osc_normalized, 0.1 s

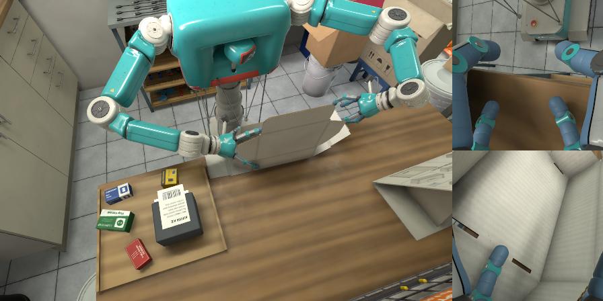R 464 -59 848, 4 90 -44, 100 -4 0, 126, tips 0 -84 117, 92 0 111, 0 80 119, -36 0 123. L 424 313 853, -50 -49 -71, -67 74 -4, 78, tips 0 39 123, 39 0 123, 0 -52 126, -39 0 123. Base. Camera 840 -234 1488, -51 12 -85, 29 96 -4

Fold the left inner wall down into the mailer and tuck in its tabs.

[0.000, 0.000, 0.000, 0.000, 0.000, 0.000, -1.00, 0.000, 0.000, 0.000, 0.000, 0.000, 0.000, 0.000, 0.000, 0.000, 0.000, 0.000, 0.000, 0.037, -0.051, 0.001, -0.111, -0.079, 0.054, -0.22, 0.000, 0.000, 0.000, 0.000, 0.000, 0.000, 0.000, 0.014, -0.004, 0.000, 0.000, 0.000, 0.000, 0.000, 0.000]
